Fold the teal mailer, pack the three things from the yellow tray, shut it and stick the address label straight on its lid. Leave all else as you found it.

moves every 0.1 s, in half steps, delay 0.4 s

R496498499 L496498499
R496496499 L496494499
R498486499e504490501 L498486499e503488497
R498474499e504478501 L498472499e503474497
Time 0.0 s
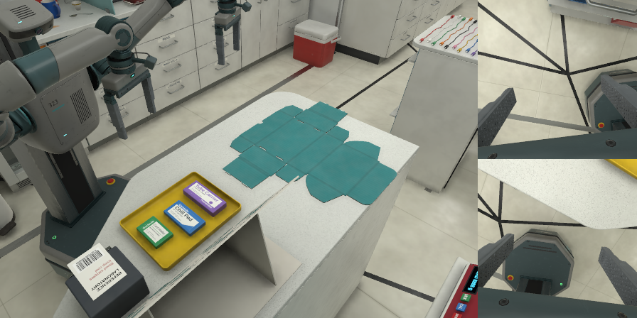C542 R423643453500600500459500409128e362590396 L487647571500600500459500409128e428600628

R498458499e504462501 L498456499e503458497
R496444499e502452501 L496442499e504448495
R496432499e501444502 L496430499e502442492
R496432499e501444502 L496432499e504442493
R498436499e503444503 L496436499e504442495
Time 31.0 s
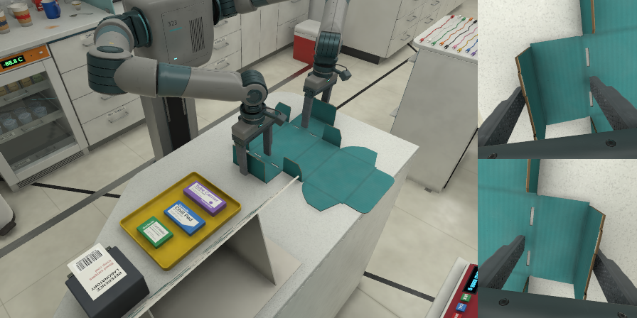C542 R510673440505600505431507428096e422590435 L562673495495600496431494428096e579578577

R503476505 L497476497
R501470504e507486504 L496470499
R501468504501500498500e505486504 L494468498498500501500
R502466507503500497500e501486502 L494466498497500503500
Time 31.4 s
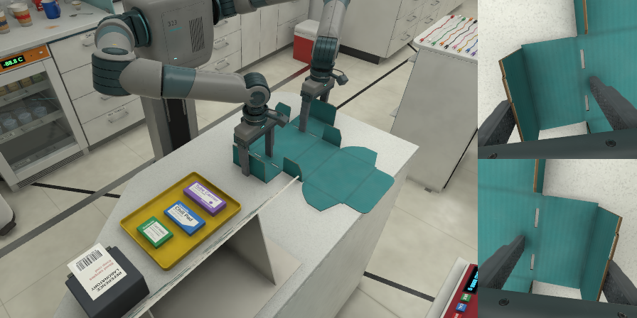C542 R511675442505600505431507428096e424591436 L560675493496600496431494428096e578580575

R505462510506500495500 L493462496494500505500
R509456513509500492500 L490458491491500508500
R512452516511500491500 L485452487489500509500
R515450519512500489500 L482450484487500511500
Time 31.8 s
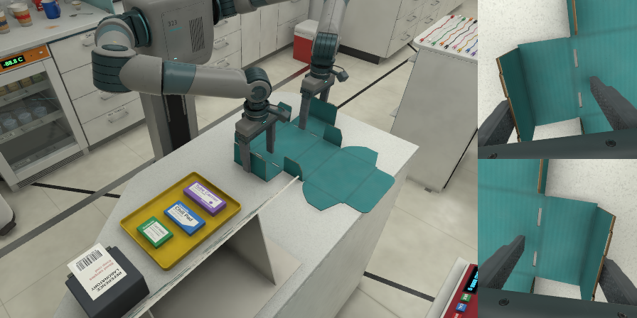C542 R512671443505600505431507428096e424589436 L559671492495600495431493428096e578578575

R518450524514500487500 L477450479486500513500
R523450528515500485500 L474450476485500515500e502498509
R527454531515500485500 L471454471485500515500
R529460531515500485500 L469460470486500513500
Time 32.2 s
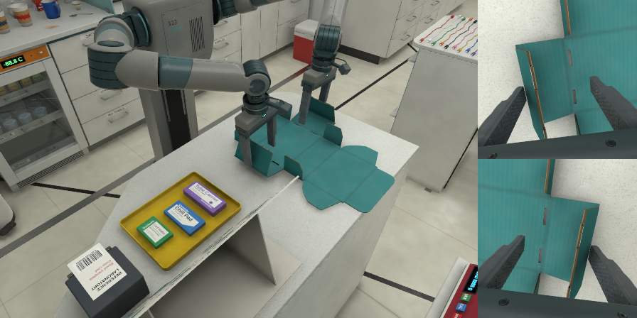C542 R513665444508599508431512428096e423587436 L558666491492599492432489428097e579576578

R528468533514500487500 L469468470487500511500
R525476530512500489500 L470476473488500511500
R518484524e508500502 L478484481
hold
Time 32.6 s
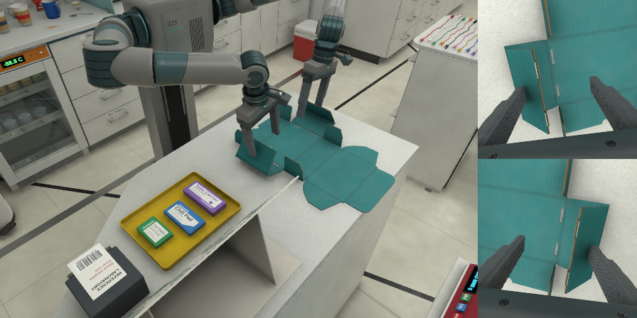C542 R517658448515598515432522430096e421586436 L555658487485598485433479429096e579575580

hold
hold
hold
hold
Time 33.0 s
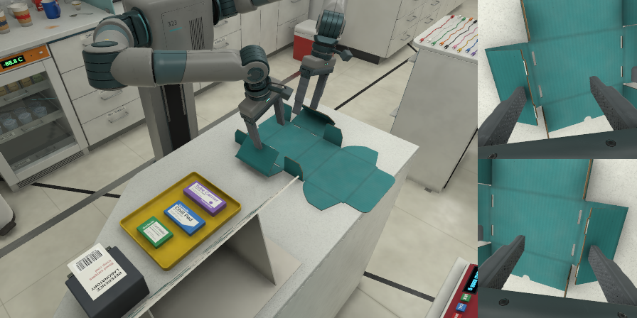C542 R521654452521595521434530431096e421587436 L550654483480596479434470431096e579576580

R481510480494500507500 L519508520506500493500
R462522458486500513500 L539520538514500487500
R445540438479500521500 L558538558521500479500e496490499
R438556434475500522500 L562556566524500476500
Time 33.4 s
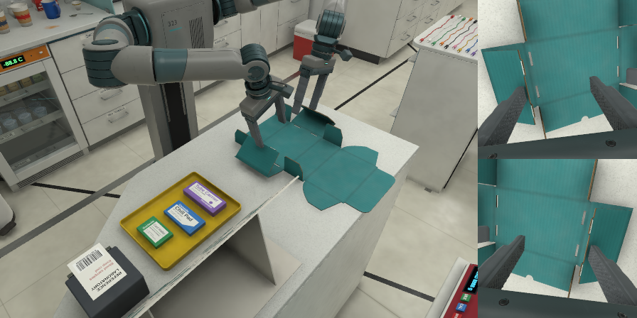C542 R522653453522595522434531431096e422586436 L550654482479595478434470431096e579576580

R447570445477500522500 L550572556523500478500
R463580462480500517500 L536582542520500483500
R480578482 L517578521513500489500
R495568496492500506500e520524502 L503568505
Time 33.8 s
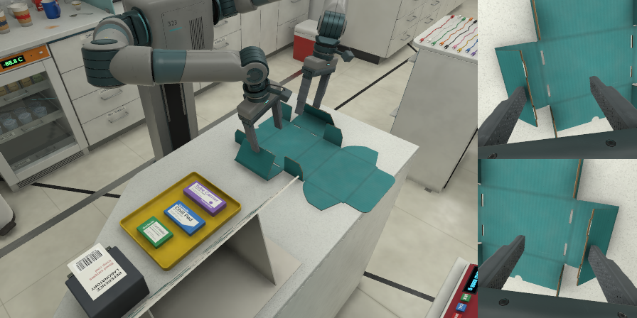C542 R517656448517597517433524430096e421586436 L555656487484597483433477430096e579575581

R504546507 L491546493
R510526515 L484526489
R513512520 L483512487
R513502518 L485502487
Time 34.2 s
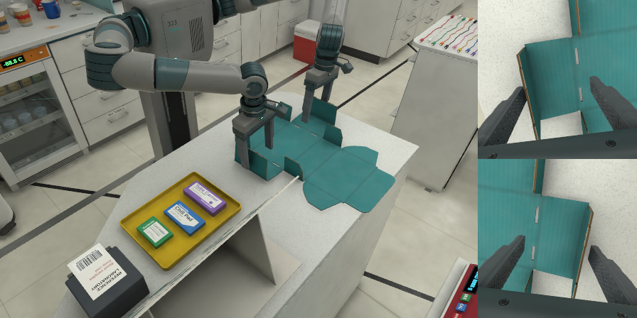C542 R511668441506600507431509428096e422588435 L561668494494600494431492428096e579577579

R511496513 L488496490
R506488508 L493490494e493494488
R506480508502500499500 L491480493498500501500
R505472510503500497500 L491472493495502503500
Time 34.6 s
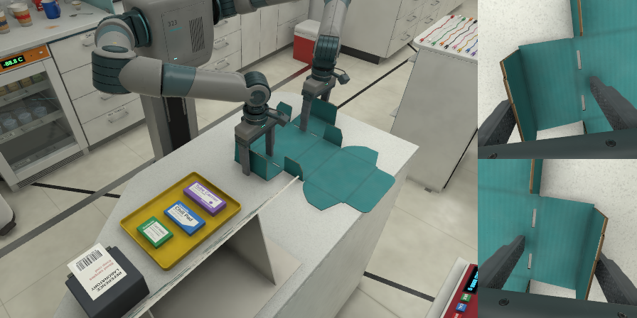C542 R512674442505600505431507428096e425590436 L560674492495600496431493428096e579580575

R507466512506500493500 L490464491493502504500
R510460515509500492500 L487460488490500507500
R513456518512500489500 L484456485489500509500
R517452521514500487500 L480452482486500513500
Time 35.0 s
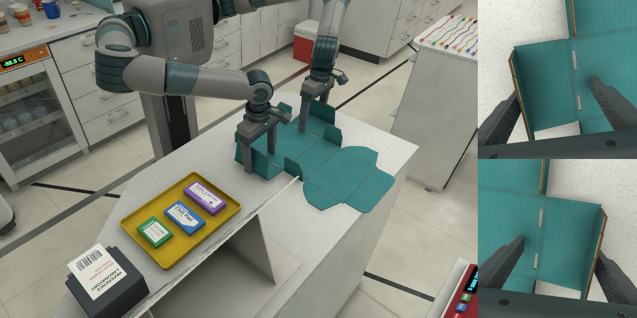C542 R513674443505600505431507428097e426589436 L559674491495600496431494428097e578579574

R522452525515500485500 L475452478485500515500
R525452530515500485500 L472452473483500514500
R528456533515500484500 L467456470483500516500
R530460534517500484500 L468460468483500514500e503504505
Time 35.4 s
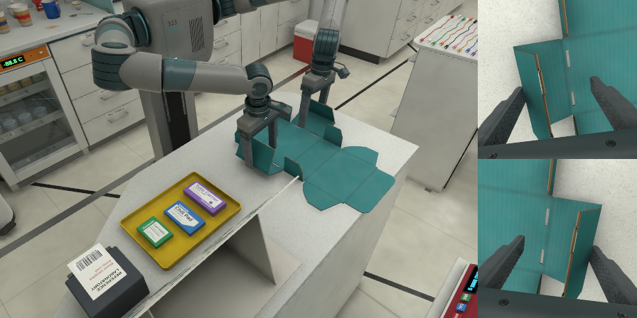C542 R514668445508599508431511428097e425588436 L558668490493599492431489428097e578577576

R528466533515500485500 L469466470485500515500e502506501
R525472530512500489500 L470472473488500511500
R517482521509500492500 L478480481491500508500
hold
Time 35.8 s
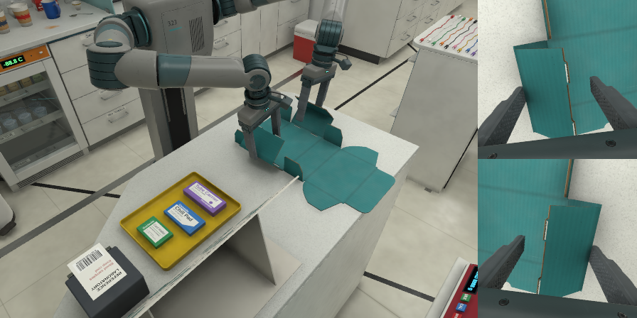C542 R518661448514598514432520430096e423587436 L554661486486598485432480429097e579577578

R504494507
L498498499
hold
hold
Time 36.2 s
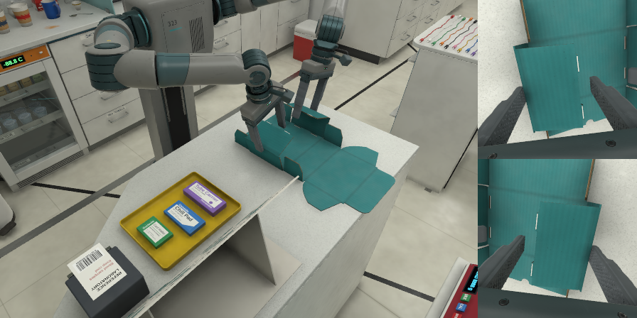C542 R522657453521596521434529431096e422588436 L550657482480596479434471431096e579577579

R477498479494500505500 L520498524504500495500
R454500456489500509500e486486498 L541500547509500490500
R441510439486500513500 L556510564512500487500
R438514441488502511500 L554514566512502489500
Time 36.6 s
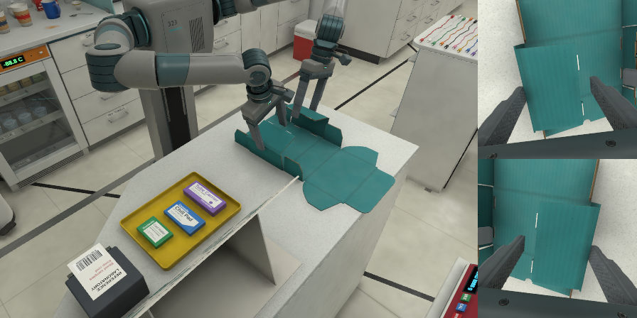C542 R522656453522595522434531432096e422588436 L550656481479595478434470431096e579577579

R451480461490510514500 L535484552512510489500e499484516
R465436486492522514500 L515444535510520486500e487462502
R477412514494538515500 L493418523506534485500e479450494
R483412539496554515500 L479414521504544485500
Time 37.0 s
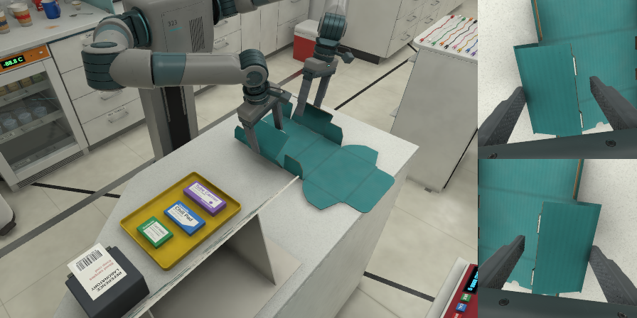C542 R517657448518597518433526431096e420587435 L555657486483597481433475430096e580576582

R488432557502568513500e512434524 L469432520499556487500
R493450569505578512500 L463452519496566491500
R499468577512582510500 L460466517494574492500
R501480584518582509500 L457476519494578492500
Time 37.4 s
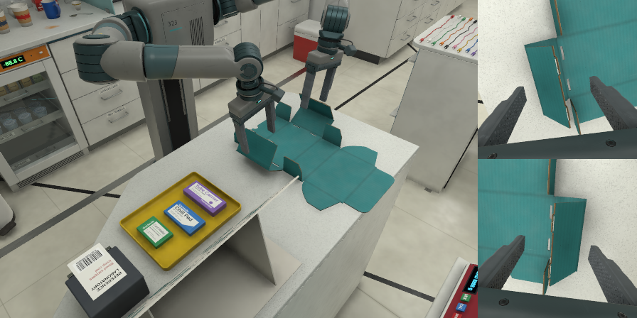C542 R511651444513598512425518436096e417581436 L559652493488598488426483435096e580572585

R506500589529580506500 L457482521495578490500e501502498
R510514595539578503500 L455490520495578488500e499500496
R515528598546576501500 L457500521498578487500
R519532601550574500500 L455510520500578485500
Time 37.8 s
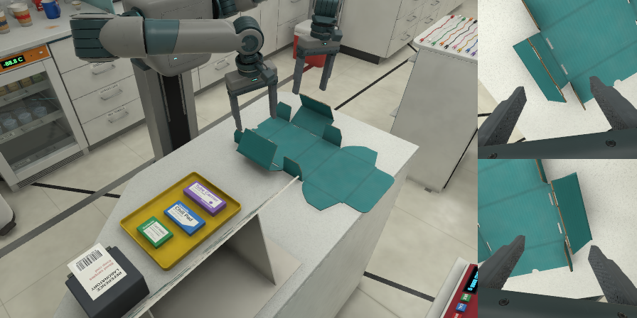C542 R510642453510599510405513471096e418571440 L554643496491599490408487464096e578568586

R521532600552574498500e484538483 L456518523501578484500
R522532598552572498500 L456520523501576482503
R524536596549570497500 L456522523501576482500e494504477
R530542592544562498497 L458526521501574482500e494504477
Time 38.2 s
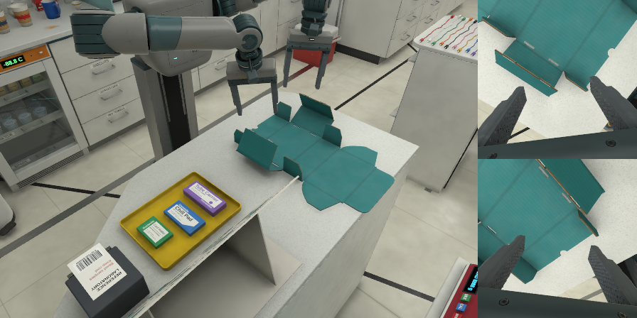C542 R512643468514597522402511515096e418571440 L547641499492599491400493506096e578568586

R539562580532544499497 L471546514500558485500e498516477
R546576565 L483562508501540490500
R539562545 L493556502
R524538526502504499500
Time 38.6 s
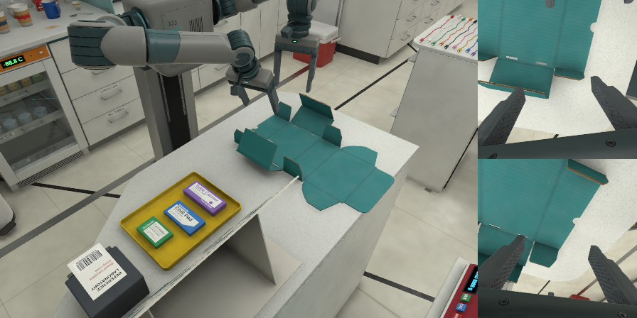C542 R516649483527588539416502554096e415575437 L541644502498600493411502546099e578569584

L498512501
hold
hold
hold
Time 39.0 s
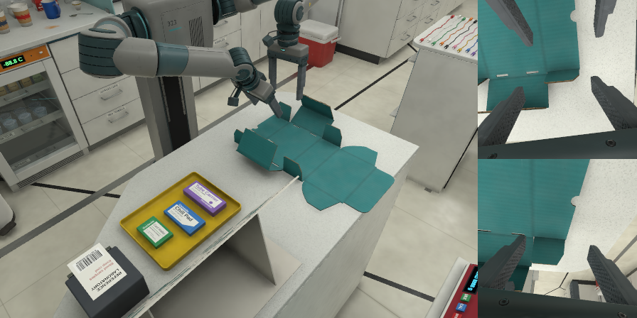C542 R522659494535582544427494569093e421581437 L537652504504600493427507568099e578571580

hold
hold
hold
R499500502 L499498502
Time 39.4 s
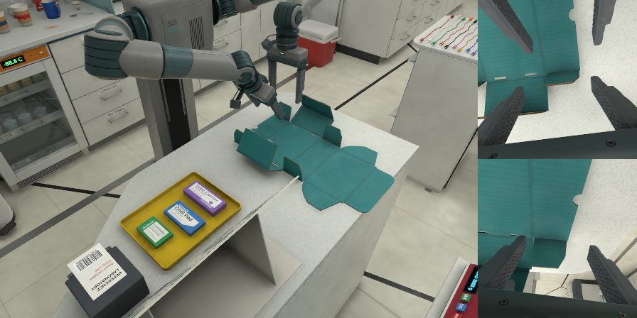C542 R523661495536582544428495569093e422581437 L537654504504600493428507569099e578572580

hold
L500500500
hold
hold
hold
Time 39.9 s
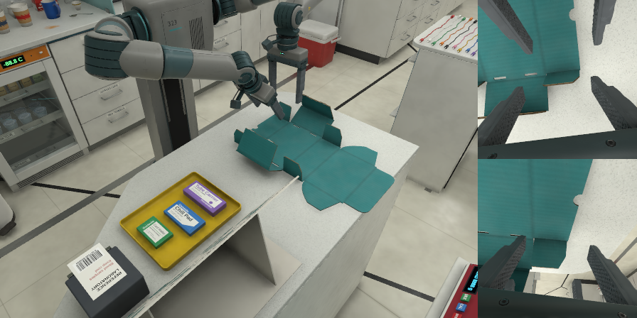C542 R524661495536582544428495569093e422581437 L537654504504600493428507569099e578572580

R497534497 L494526500
R493568494 L490554497
R493590494 L493576494
R495584496 L502578492e505544476
R498558499 L512556487
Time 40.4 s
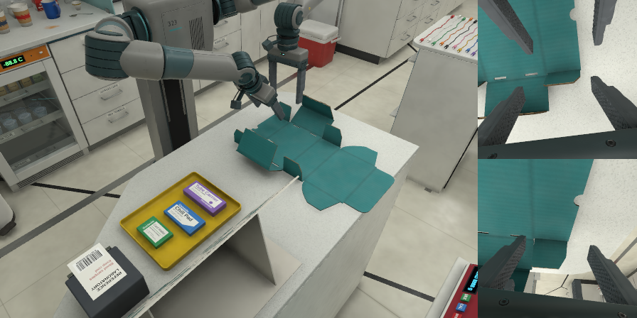C542 R524661495536582544428495569093e423581437 L537654503504600493428507569099e578573580

R498530501 L517530484
L520506483
L517496484
L515484485501500502500
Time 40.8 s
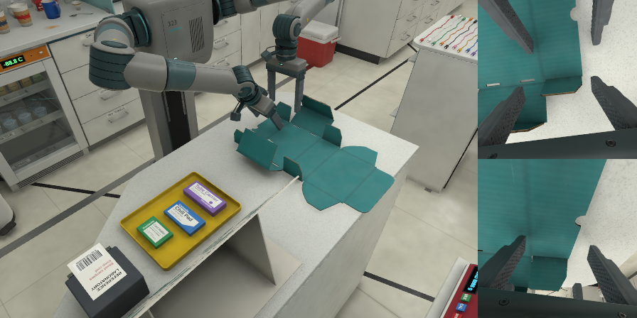C542 R523673494536582544428494569093e424588436 L537664502504600493428507569099e579578577

L517476484
R498522501504500507503 L523470479
L528470477500500500500
L531470471502500501500
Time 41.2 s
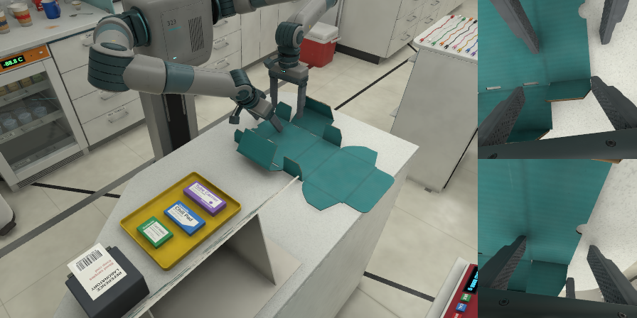C542 R523674493539581543428498569092e423589436 L539667500503600494428507569100e579580576

L535472466501500502500
L540476464
L542484462500500500500e492498483
L545492461500500500500e491500481
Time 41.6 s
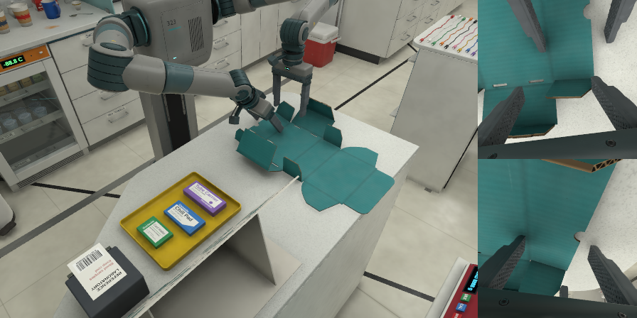C542 R523674493540581543428499569094e423589436 L541664499502600495428505569100e579580575

L545500461
L543506460498500499500
R497518503 L539514465498500499500
R505506497 L534520470
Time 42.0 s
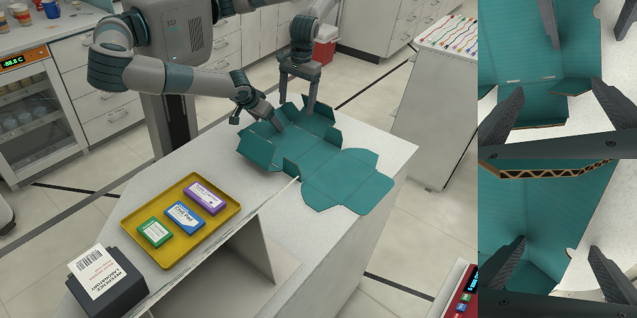C542 R524674493540581543428499569095e423589436 L546659493499600497428502569100e578579573

R515494485504500509494e517504505 L528522477
R531490471502500507500 L521522485
R545490459499500504472 L512520493
R542492464498500499500 L509506496
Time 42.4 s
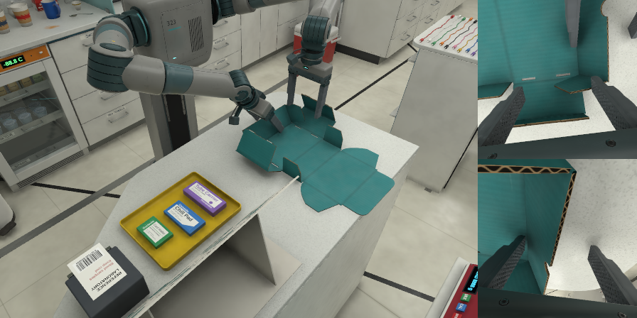C542 R524674493540581543428499569095e423589436 L551657488497600499428499569100e576580570

R528498477497500497467 L507494498
R512506489495500496500 L504490499
R505512497495500494465
R500518500
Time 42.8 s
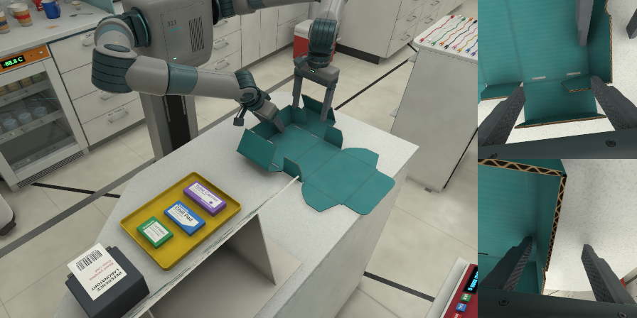C542 R527673489538582543428497569064e425590436 L555658484496600499428498569099e575581568

R497522503 L499496502499500498500
R497524503
hold
hold
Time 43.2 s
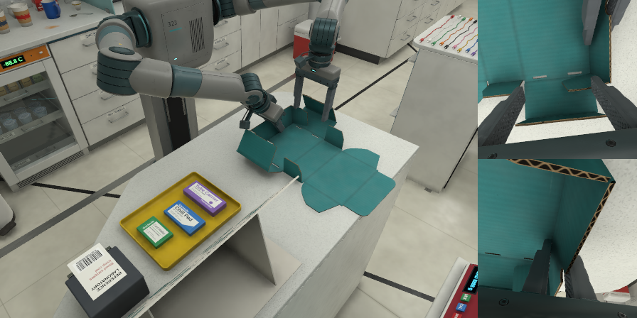C542 R531674486539582541428499569003e427591436 L556657484498600498428499569099e575581568

hold
hold
hold
L501500498
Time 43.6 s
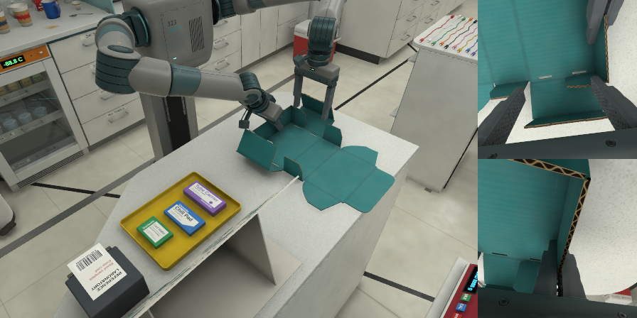C542 R531674486541582540428502569003e427591436 L555657484499600498428501569099e575581568

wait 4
L520488483508500509500
L539476465514500517504
L556470450519500520500
L562476445519502520505e444526399
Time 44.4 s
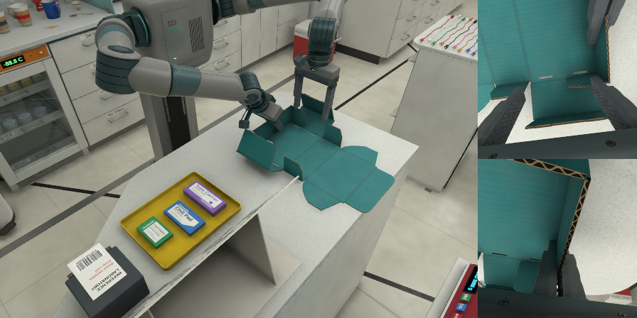C542 R531674486540582540428502569003e427591436 L556657484499600498428501569099e575581568

L565492442515502515500
L563514441
L548544456
L530570475
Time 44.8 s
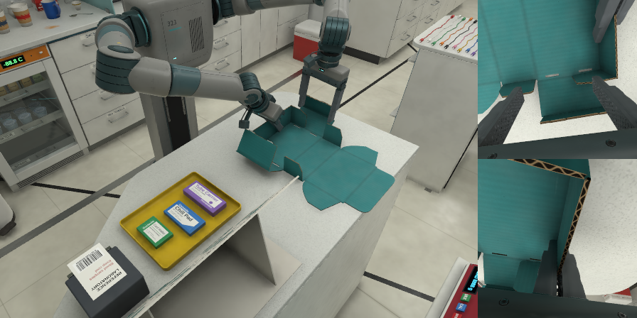C542 R531674486540582540428502569003e427591436 L560654480492600504428492569103e572583562

L512580493
L498576506
L485552515e517520520
L479528521e520502524
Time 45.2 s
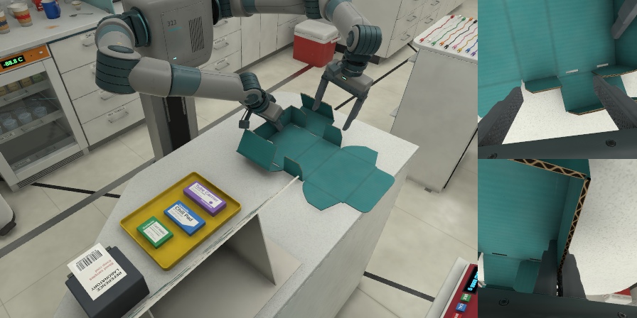C542 R531674486540582540428501569003e427590436 L570655470485598511430482569106e563589547

L479504521
L485490516
L485482515
L480476517
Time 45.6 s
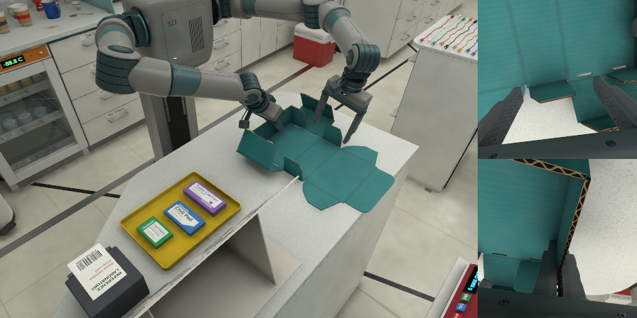C542 R531674486540582540428502569003e427590436 L570666470486598510429483569106e564595547

L475470522
L467468528501500502505
L461470535
L457474540501500502506
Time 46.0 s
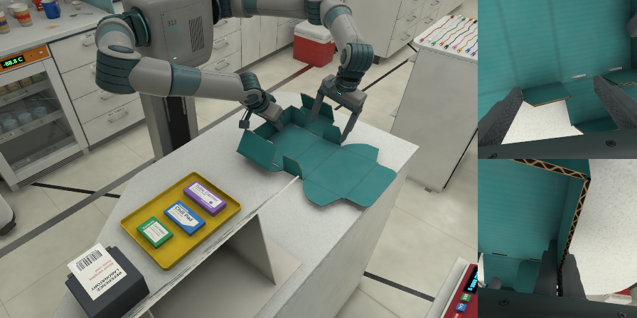C542 R531674486540582540428501569003e427590436 L568666472487599509429484569107e567593550

L454480543501500502500e517480534
L454486545502500501505e515478534
L454494543501500502500
L457498542
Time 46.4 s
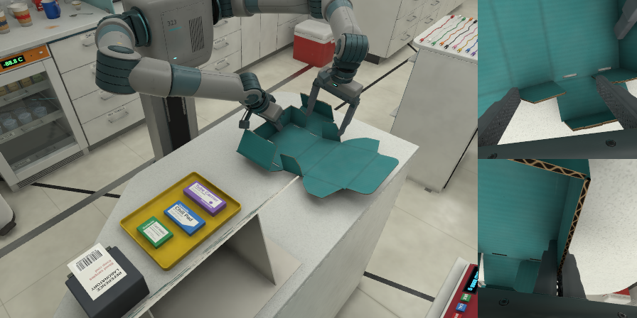C542 R531674486540582541427501569003e427591436 L565661475488599508429486569114e570589555

L460506538505500506500
L462514537505500506500
L466518532503500503500
L471524527502500501500
